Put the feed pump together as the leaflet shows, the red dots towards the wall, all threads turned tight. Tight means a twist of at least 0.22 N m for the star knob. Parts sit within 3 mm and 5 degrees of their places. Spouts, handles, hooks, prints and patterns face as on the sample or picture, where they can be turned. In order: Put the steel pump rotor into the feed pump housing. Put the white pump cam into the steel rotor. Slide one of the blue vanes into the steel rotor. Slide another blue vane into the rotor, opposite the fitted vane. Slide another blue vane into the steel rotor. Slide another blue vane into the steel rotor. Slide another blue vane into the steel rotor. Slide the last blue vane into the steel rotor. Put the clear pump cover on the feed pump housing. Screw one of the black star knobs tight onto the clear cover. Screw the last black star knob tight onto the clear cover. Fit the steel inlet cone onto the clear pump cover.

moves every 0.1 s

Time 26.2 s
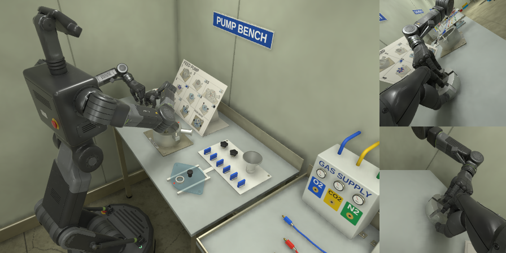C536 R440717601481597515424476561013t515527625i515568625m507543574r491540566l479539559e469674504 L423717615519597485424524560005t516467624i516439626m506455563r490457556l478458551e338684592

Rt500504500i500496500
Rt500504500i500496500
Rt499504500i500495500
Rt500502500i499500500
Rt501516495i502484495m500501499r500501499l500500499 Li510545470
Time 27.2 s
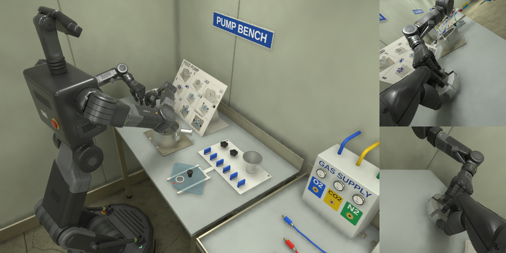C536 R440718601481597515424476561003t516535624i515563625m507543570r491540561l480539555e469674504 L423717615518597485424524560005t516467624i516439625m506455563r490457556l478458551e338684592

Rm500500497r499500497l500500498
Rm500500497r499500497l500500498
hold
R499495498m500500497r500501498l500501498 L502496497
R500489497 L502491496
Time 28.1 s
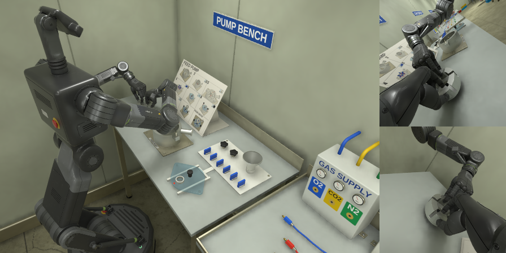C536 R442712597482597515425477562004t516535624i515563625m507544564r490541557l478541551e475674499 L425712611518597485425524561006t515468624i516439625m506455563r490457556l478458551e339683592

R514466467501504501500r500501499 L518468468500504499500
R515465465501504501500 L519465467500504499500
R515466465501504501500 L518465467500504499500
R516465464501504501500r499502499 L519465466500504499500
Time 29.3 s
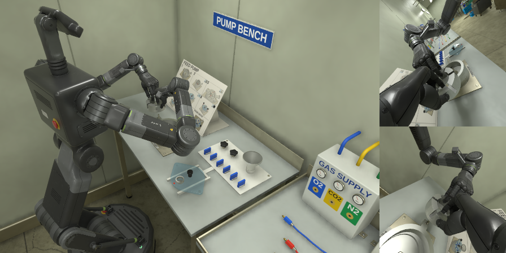C536 R464685552485597518437477574004t517535624i515563625m507545563r490543556l478541551e496665454 L450685569515597481437524574006t515468624i516439625m506455563r490457556l478458551e363681589

R519497456501505501500 L523498458500505499500
R519500456501505501500 L523500458500505499500e524496491
R517503459501505500500 L521504461500505499500e520494494
R515507463500505500500t503541477i509457474 L519508464499505499500e519497491
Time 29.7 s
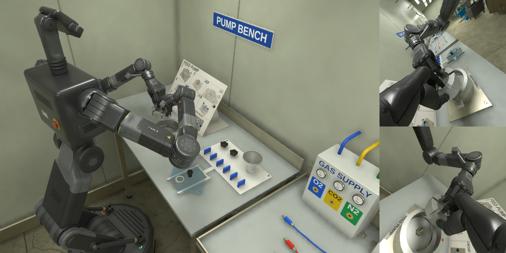C536 R472686535486597519443476579004t517534624i515563625m507545563r490543556l478541551e495660433 L459686553513597481442523578006t515468624i516439625m506455563r490457556l478458551e373680586

R513509469500504500500 L515510470499504499500e516502488
R510510476 L512511476499503499500e512504487
R506510484501502500500 L507510484e507504490
R502509493 L503510492
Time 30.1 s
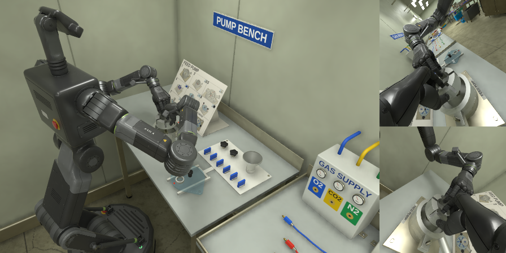C536 R477692524487597519447477581004t517534624i515563625m507545563r490543556l478541551e492655421 L465692543513597480446524581006t515468624i516439625m506455563r490457556l478458551e378681581

R499506498 L500507498
hold
L498498500
hold
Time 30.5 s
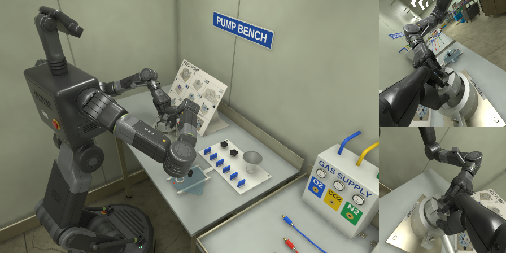C536 R477695524487597519447477582004t517534624i515563625m507545563r490543556l478541551e491655419 L465694542513597480446524581006t515468624i516439625m506455563r490457556l478458551e377682580

hold
hold
hold
hold
R498497502 L498497501
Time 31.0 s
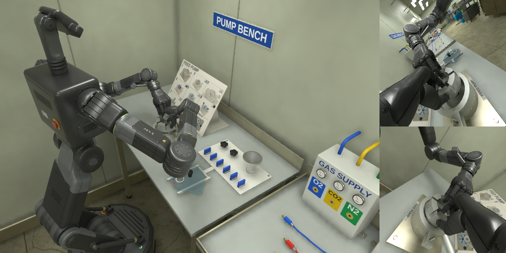C536 R477695523487597519447477582004t517534624i515563625m507545563r490543556l478541551e491655419 L465694542513597480446524581006t515468624i516439625m506455563r490457556l478458551e377682580

R497498503502499501500 L497498502500500500500
R496499504 L496499503
R495500505502499501500 L495500503501499500500
R496501504 L495501503
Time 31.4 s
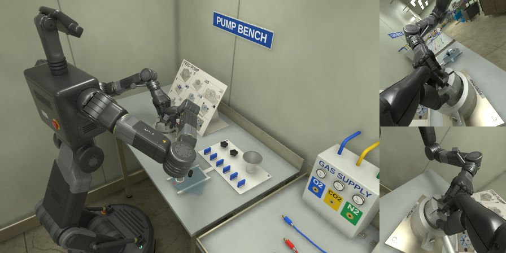C536 R477696524486597520447475581004t517534624i515563625m507545563r490543556l478541551e491656420 L465695543512597481446523581006t515468624i516439625m506455563r490457556l478458551e376682581

R497501503501499500500 L496502502
R498502502 L498502500
R498502501 L498503500
R498502501 L498503500
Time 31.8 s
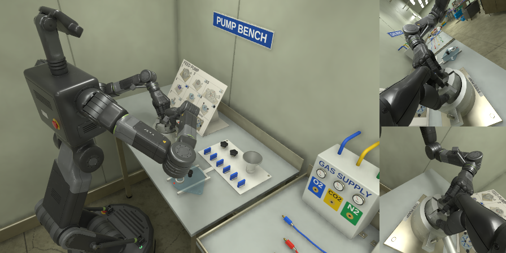C536 R476698525486597520446476580004t517534624i515563625m507545563r490543556l478541551e491658421 L464697543512597481445522581006t515468624i516439625m506455563r490457556l478458551e375683581

R497502501 L498503500
R497502501 L497502500
R497501501 L497502500
R497501501t502541477 L497502500
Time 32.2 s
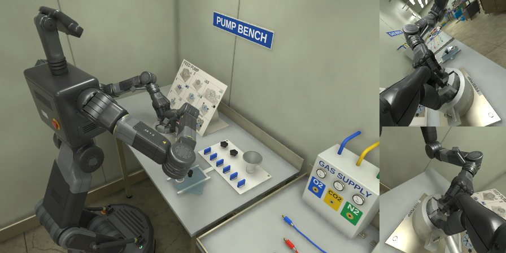C536 R476700525486597520446475580004t517534624i515563625m507545563r490543556l478541551e491658421 L464700543512597481445522581006t515468624i516439625m506455563r490457556l478458551e375684580

R498502501 L498503500
R498502501 L498503500
R498501501 L498502500
R498499501 L498500500
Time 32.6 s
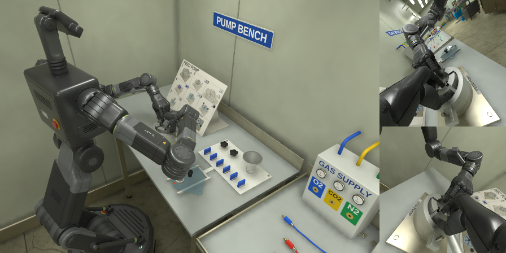C536 R476703525486597520446475580004t516534624i515563625m507545563r490543556l478541551e490659421 L464702543512597481445522581006t515468624i516439625m506455563r490457556l478458551e374685580

R498498501
hold
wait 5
R498499501t500522491i504475490 L499499500t502477492i504526489
Rt500501500i500499500 Lt500499500i500501500
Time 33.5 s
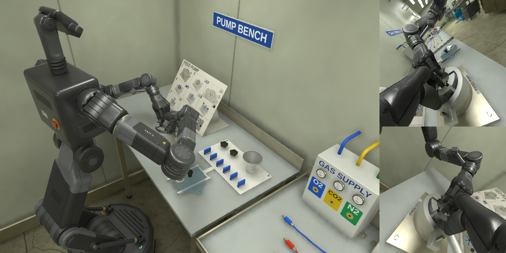C536 R476703525486597520446475580004t516534624i515563625m507545563r490543556l478541551e490659421 L464703543513597481445523581006t516468624i517440625m506455563r490457556l478458551e374685579

Rt500499500i500501500 Lt500501500i499499500
Rt500499500i500502500 Lt499501499i498498499
Rt500499500i500502500 Lt500500499i499497499
Rt500496500i500504500m500500501r500499501l500500501 Lt500501499i500496500
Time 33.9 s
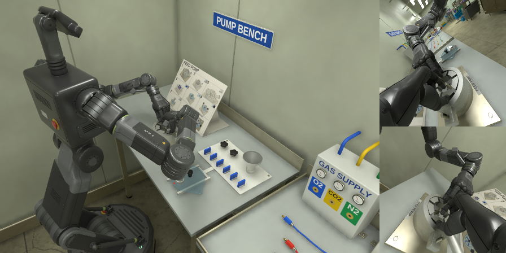C536 R476703525486597521446475580007t516533624i515565625m507545563r490543556l478541551e490659421 L464702543513597481445523581009t515470624i516438625m506455563r490457556l478458551e374685579

R499500500t500493500m500499505r500498504l500500503 L498500501t499505500i499495500m500499503r500501502l500500502
Rt499492500i500501500m499500506r500499503l500499503 Lt499504501m500500505r500502506l500501503
Rt499491501m499500506r500498506l501498505 Lm500501504r500502504l501503504
Rt499491502m499500506r500500504l501499503 Lt500504501m500502507r500502506l501502505
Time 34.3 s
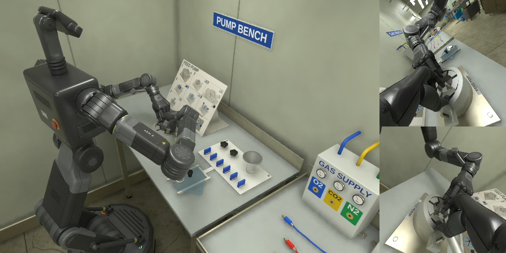C536 R475703525486597521446474580010t516531623i515568625m506544569r490541560l478540555e490660421 L464702543513597481445523581012t515471624i515433625m507455567r490459560l478460554e374685579

Rt499490502r500500504l500500503 Lt500505501r500501505l500500503
Rt499489502r500500502l500500502 Lm500500505l500500503
R500500499t499489502m500500502r500500502 Lt500506501m500500502
Rt499488502r500500502l501500501 L498499501t500507501m500500502r500500501
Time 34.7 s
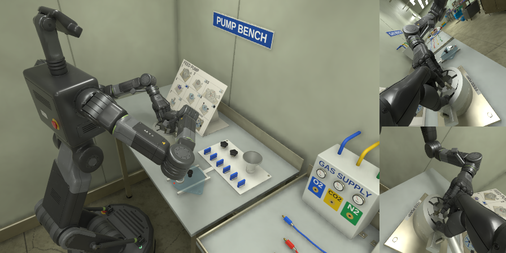C536 R475702525486597521446474580011t515530623i515568625m506543573r490541564l478540558e490660421 L464702543513597481445523581011t515471624i515433625m507457573r490460565l478461558e374685579

R500499499t499487502r500500502l501500501 Lt500507502r500500501l501500501
Lt500508502
Rt499487502r500499501 L499499501t500508502l500500501
Rt499487502l500499501 Lt500509501l500500501
hold
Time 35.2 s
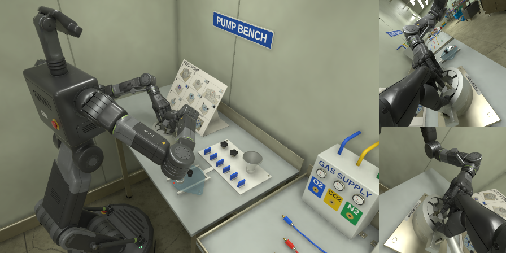C536 R475702525486597522446474580012t515528624i515568625m506543574r490540566l479539560e490660421 L464702543513597481445523581012t515472624i515433625m507457574r490460566l479461560e374685579

Rt499486502 Lt500509501
Rt499486501
Lt500509501
Rt499486501 Lt500510501
Rt499486501
hold
R500501498t499485502 L498499501t499514501i500496501
R500495498 L498494501t500521500i500491500
R501489498 L498487501t500529499i500486500
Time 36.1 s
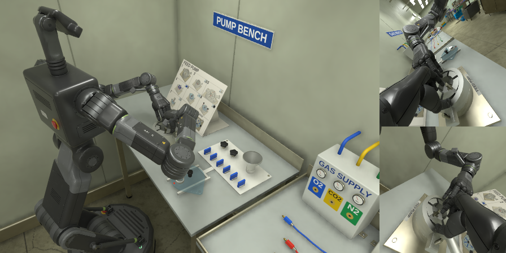C536 R475701525486597521446475580022t514519626i515568625m506543574r490540566l478539560e490659421 L464701543513597481445523581029t515486625i515427625m507457574r490460566l479461560e374684580

R501484498 L498483502t500525498
R501482499t501505499 L498482503500499500500t500502499
R503482498t501511499 L497483507500498500500t500491500
R508484496499500499500t501512499 L496484512500496500500t500488501
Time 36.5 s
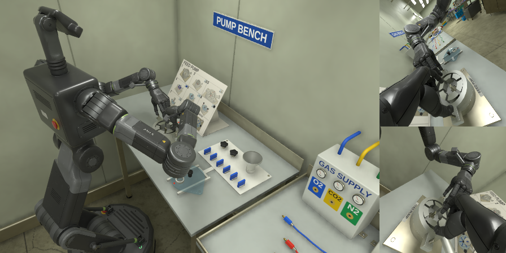C536 R477694524486597521446475580019t515521625i515568625m506543574r490540566l478539560e491656420 L463694545513597482444523580041t515493624i515418625m507457574r490460566l479461560e375682582

R519488492497500498500 L494488523501492501500
R530492488496500497500 L491493534502488501500
R541496483494500496500 L489496546502485501500
R548500479493500495500 L487498553502483502500
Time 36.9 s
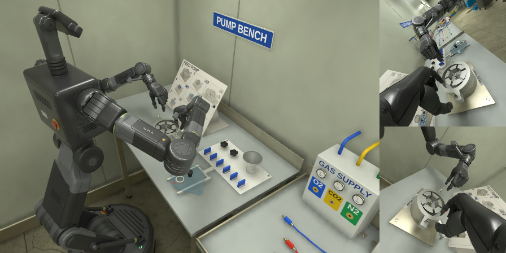C536 R491692519490598515445482582015t515526625i515568625m506543574r490540566l478539560e492653420 L460691560514598486431520569036t515489624i515418625m507457574r490460566l479461560e369681587

R550508478493500495500 L486501557502481503500
R549516479493499496500 L486504557502481503500
R546524480493499496500 L487507557502481503500
R544528481494500495500 L487509556502482503500
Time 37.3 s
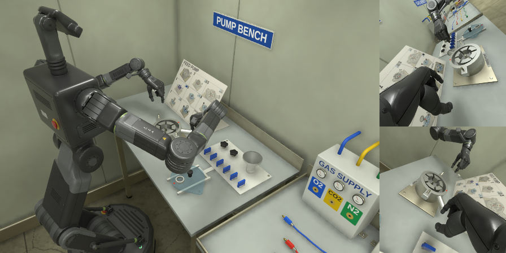C536 R511700510496600506444493582015t515526625i515568625m506543574r490540566l478539560e493653422 L455694583513599492414515549036t515489624i515418625m507457574r490460566l479461560e360679592

R540529482494500495500 L487510557502481503500
R533527485495500496500 L486511556502482503500
R521524490 L486511557502481503500
R510519495498500498500 L487511556502481503500
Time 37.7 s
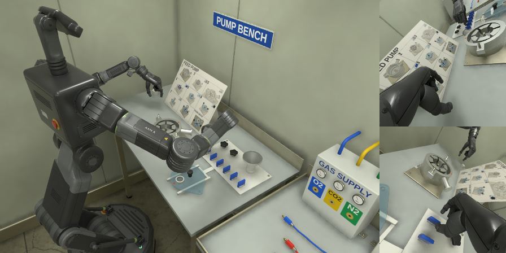C536 R523711505499600500444499583015t515526625i515568625m506543574r490540566l478539560e494656426 L450699606510599497404510525036t515489624i515418625m507457574r490460566l479461560e353677595

R503511499 L487510557501481503500
L487510557501482503500
L488511557501482503500
L490511557501481503500
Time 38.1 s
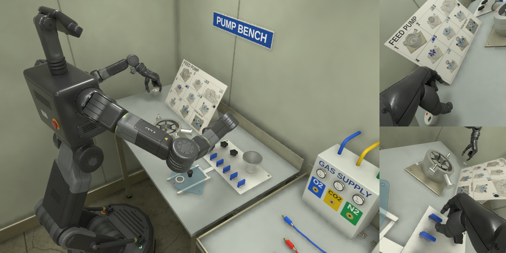C536 R524713505500600500444501583015t515526625i515568625m506543574r490540566l478539560e494657427 L445703629506600499400506500036t515489624i515418625m507457574r490460566l479461560e351674598

L492512556501481503500
L494514556500482503500
L495515552500483503500
L496515545500485503500
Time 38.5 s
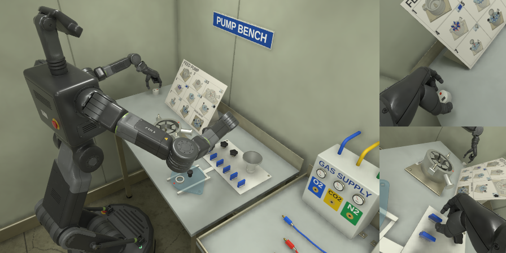C536 R524713505501600499444501583015t515526625i515568625m506543574r490540566l478539560e494657426 L442709651501600499403501476036t515489624i515418625m507457574r490460566l479461560e357670599

L497516529501490502500
L498516514
L499511503501499500500
hold
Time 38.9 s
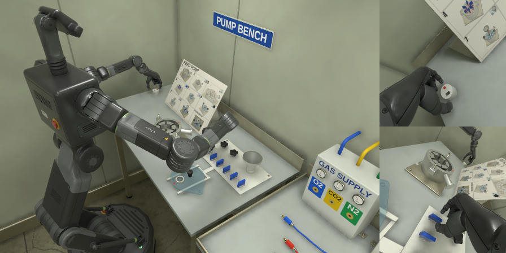C536 R524713505500600500444501583015t515526625i515568625m506543574r490540566l478539560e494657426 L442715657500600500405500469036t515489624i515418625m507457574r490460566l479461560e361668599

hold
hold
L499499500
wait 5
R497498501 L498499501
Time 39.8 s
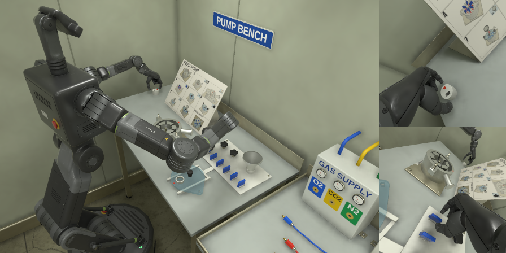C536 R524713505500600500444501583015t515526625i515568625m506543574r490540566l478539560e494657426 L442715657500600500405500469036t515489624i515418625m507457574r490460566l479461560e361668599

hold
hold
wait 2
Rt500496500i500505501m500500504
Rt500485502i500518502m499504522
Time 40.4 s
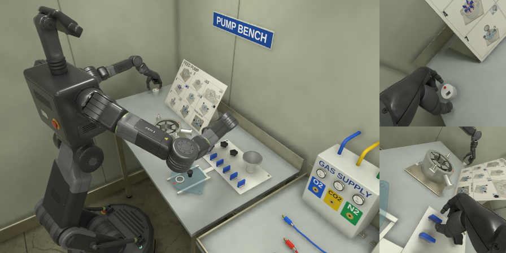C536 R523712505500600500444501583015t515526625i515569626m506543575r490540566l478539560e494657426 L442715657500600500405500469036t515489624i515418625m507457574r490460566l479461560e361667599

Rt500472501i503528501m498527544
Rt500467498i506529498m499552545
Rt500476496i506519497m500553528
Ri506511497m502539508
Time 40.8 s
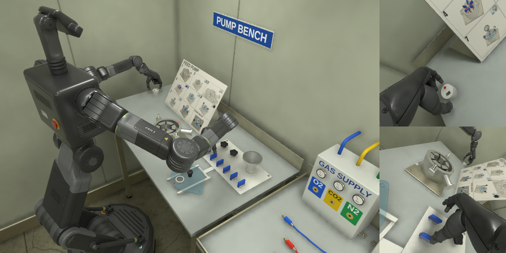C536 R523712505500600499444501583087t515493624i520601626m505588625r490540566l478539560e494657426 L442715657500600500405500469036t515489624i515418625m507457574r490460566l479461560e361667599

Rm502519500
hold
hold
hold
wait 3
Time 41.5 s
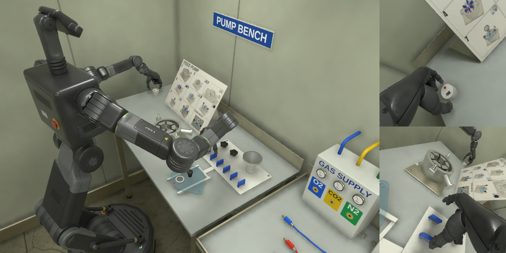C536 R523712505500600500444501583096t515488623i524606624m506607625r490540566l478539560e494657426 L442715657500600500405500469036t515489624i515418625m507457574r490460566l479461560e361667599

Rt500504501i500497501m500499500 L500504500t500501500i500501500
Rt500512501i500489501m500493500 L502509501t500497500i500505500
Rt500517501i500484501m500488500 L502512501
Rt500514500i500487500m500488500 L500510501t500496500i500505500
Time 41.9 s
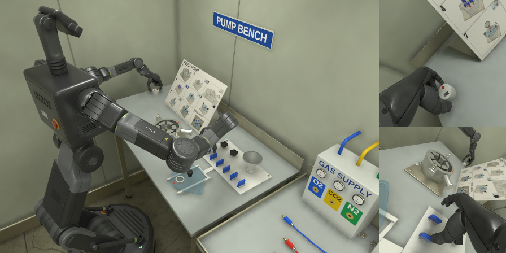C536 R524712505500600499444501583078t515502624i524593625m506598625r490540566l478539560e494657426 L443719658500600500405500469032t515487624i515422625m507457574r490460566l479461560e364667599

Rt500513500i500488500m500488500 Lt500496500i500505500
Rt500513500i500487500m500488500 Lt500496500
Rt500514500i500487500m500488500 Lt500496500i500504500
Rt500512500i500488500m500488500 Lt500496500i500504500
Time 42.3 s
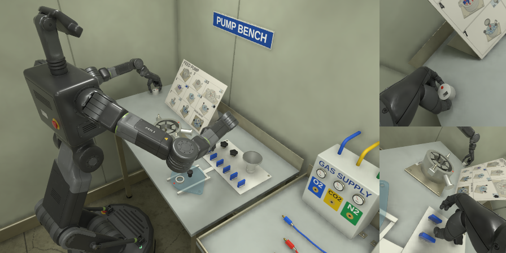C536 R523712505500600500444501583048t515517624i524578625m506583625r490540566l478539560e494657426 L443720658500600500405500469026t515482624i515427625m507457574r490460566l479461560e364668598

Rt500510500i500489500m500488500 Lt500496500i500504500
Rt500507500i500495500m500488500 Lt500498500i500502500
Rt500501500i500495500m500495500 Lt501490498i501509498m500500498r500500498l500500498
Rt500502500m500495500 L499498500t501482496i502517496m500500497r500500497
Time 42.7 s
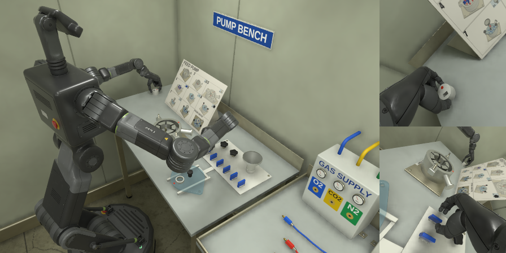C536 R524712505500600499444501583031t515524624i524569625m506571625r490540566l478539560e494657426 L443720658500600500405500469023t515481624i515428625m507457573r490460565l479461559e364668598

Rm500499500 L499493500t502480496i503519495m500500497l501500497
Rt501509498i499496499m500495498r500500498l501501498 L499486498t501480496i502520495m500500497r500500497
Rt500501500i500499500m500499500r500501500l501500500 L499482494m500500497r500500497l501499497
Rt501506499i500497499m500496499r500500499l500500499 L499482487i502520495m500500497
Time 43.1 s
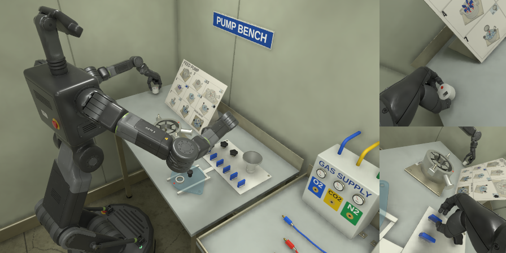C536 R524712505500600500444501583023t515529624i523566625m506568625r490540565l479539559e494657426 L443715656500600500405500469022t515480624i514429625m507457569r490460561l479460555e362668599

Rt500496501i501502501m500500501r500500501l500500501 L500483474500499500500m500500497r500500497l500500498
L501483461m500500497l500500498
L501482451m500500497r500499497l500500498
Ri500501500 L502481446499499500500
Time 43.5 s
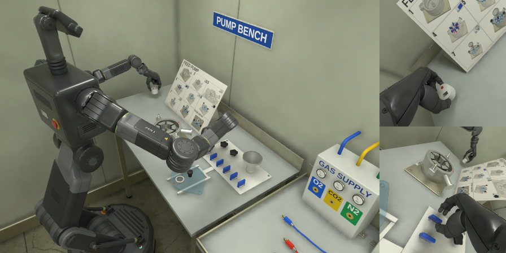C536 R523712505500600500444501583026t515526624i524567626m506567625r490540566l479539560e494657426 L444708640500600501405500468022t515480624i515429625m507457565r490459558l479460553e354673598

L505481444m500499498r500499498l500499498
R499499500 L508482444499499500500
L511483444500499500500m500499498r499499499
L513485444500499500500e509507494
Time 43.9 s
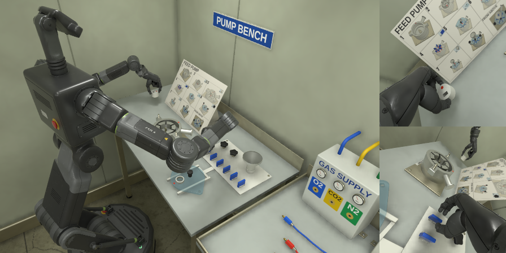C536 R524713505500600500444501583027t515526624i524568626m506567625r490540566l479539560e494657426 L448701618500600501406500466023t515480624i515429625m507456563r490458557l478459551e352678595

L515484444500499500500e514505493
L515484444499499500500t501480495r500499499l500499499
L515484444499499500500
L514485445500499500500
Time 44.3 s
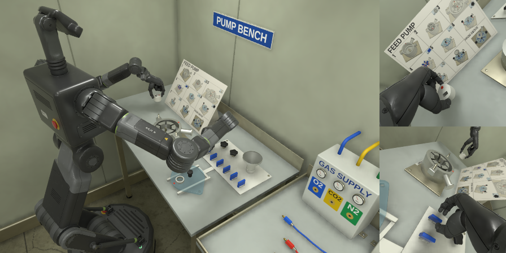C536 R524713505500600500444501583027t515526624i524568626m506567625r490540566l479539560e494657426 L454696595500600500406500465023t515480624i515429625m507455563r490458556l478458551e359680591

L514485445500499500500
L514484444500499500500
L514484444499499500500e532495489
L514485444499499500500e531484497
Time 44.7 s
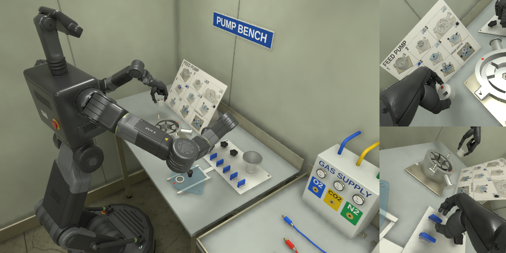C536 R524713505500600500444501583027t515526624i524568626m506567625r490540566l479539560e494657426 L461690573500600500407500463022t515480624i515429625m507455563r490458556l478458551e370681586

L514488444500498500500e531475502
L514492444e533477496
L514498444e534489484
L514504445499499500500e533499473
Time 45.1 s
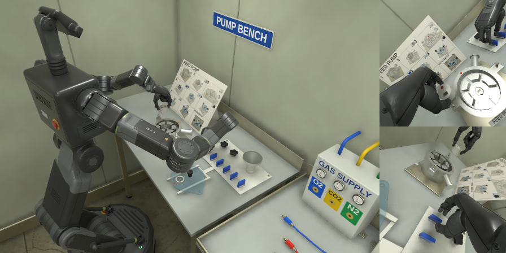C536 R523713505500600499443501583027t515526624i524568626m506567625r490540566l479539560e494657427 L467688551500600500408500462022t515480624i515429625m507455563r490458556l478458551e383673584

L512507452e527504472
L509509460e521499479
L505510473e513496489
L503509485500499499500e508494496
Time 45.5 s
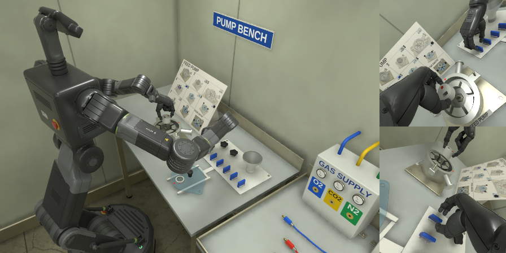C536 R524712505500600500444501583027t515526624i524568626m506567625r490540566l479539560e494657426 L471692536500600500408500461022t515480624i515429625m507456563r490458556l478458551e392673576

L501508494e504495500
L499507497e502495502
L498507499e501495504
L499507500e500496504
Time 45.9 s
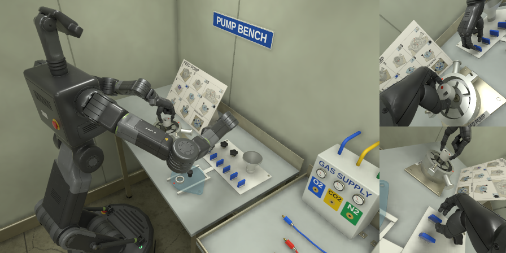C536 R524713505500600500444501583027t515526624i524568626m506567625r490540566l479539560e494657427 L472696535501600500408501460022t515480624i515429625m507456563r490458556l478458551e393671577

hold
L499500500
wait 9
L498499501
L498501502
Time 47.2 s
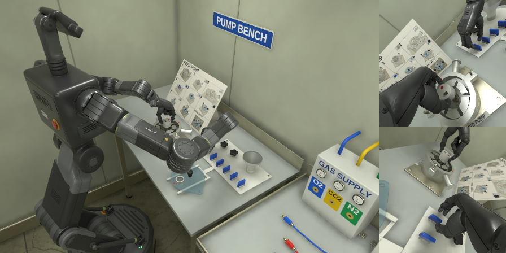C536 R524713505500600500444501583027t515526624i524568626m506567625r490540566l479539560e494657427 L472697535500600500408500460022t515480624i515429625m507455563r490458556l478458551e392671578

L498502503499499500500
L498504503
L498504502
L498504501
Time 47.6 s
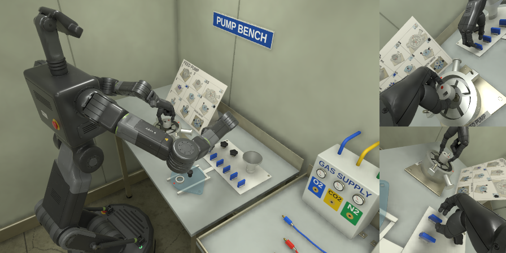C536 R524713505500600500444501583027t515526624i524568626m506567625r490540566l479539560e494657427 L471698536500600499409500459022t515480624i515429625m507455563r490458556l478458551e391672578

L499504500
L499505500
L498505499
L498504500
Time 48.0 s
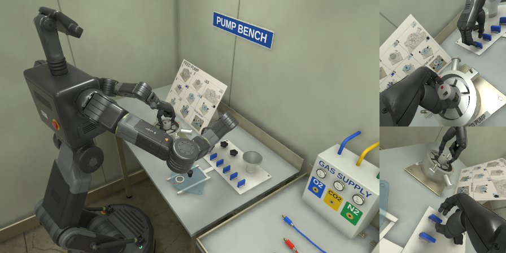C536 R524713505500600500444501583027t515526624i524568626m506567625r490540566l479539560e494657427 L471701536500600499409500459022t515480624i515429625m507455563r490458556l478458551e391673578

L498504500
L499504500
L499504500
L499503500
